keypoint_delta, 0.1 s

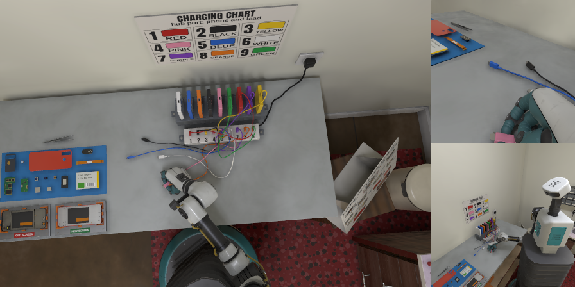R -202 1265 54, -46 85 -23, -49 -3 87, 2, tips 18 34 106, 18 58 108, 6 44 66, -10 42 58, -21 41 53. Base. Camera 2091, -1 99 17, 100 1 0

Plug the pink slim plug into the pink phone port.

R501501501497500503501500495t500503499i501498499m500500500r500500501l500500502 B500500500
